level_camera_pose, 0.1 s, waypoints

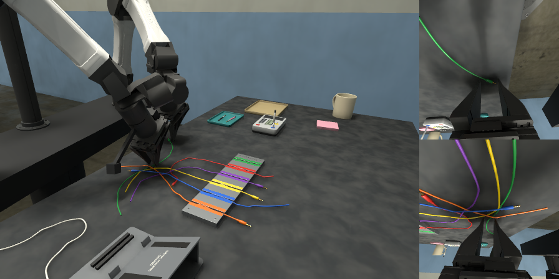R -145 343 629, 24 82 52, -91 -1 42, 21. L -128 344 802, 16 94 30, -89 0 46, 36. Camera 361, 1 40 92, 100 -2 0
R464586407524582552409499542021 L468586450516594530411500546036

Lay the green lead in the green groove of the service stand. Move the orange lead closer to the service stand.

R463587407523582552409499542021 L468587451515594530411500546036
